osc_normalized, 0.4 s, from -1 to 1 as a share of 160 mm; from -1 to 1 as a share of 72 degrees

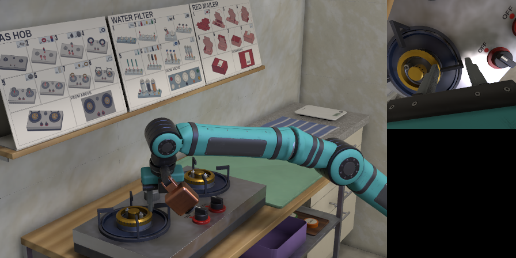R 736 723 135, 16 -18 -97, -74 -67 0, 54. Camera -75 1906 831, 49 -81 -31, -86 -51 0

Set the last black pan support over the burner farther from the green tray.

[0.001, 0.004, 0.053, 0.000, 0.000, 0.000, 0.03]
